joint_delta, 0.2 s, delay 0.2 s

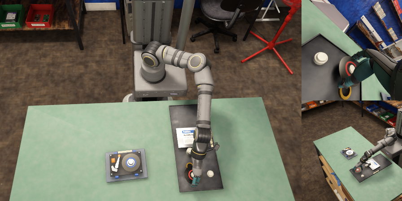R joints -59 63 -62 79 50 29 10, 630 162 29, 7 -2 -100, 97 -22 8, 79, tips 13 -5 104, 18 87 105, 4 87 105. Torso joints 520. Base. Camera 899 -91 1190, -50 5 -87, 5 100 3

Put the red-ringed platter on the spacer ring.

R498497497500498504500485t500504501i500497501m500499500 B500500500
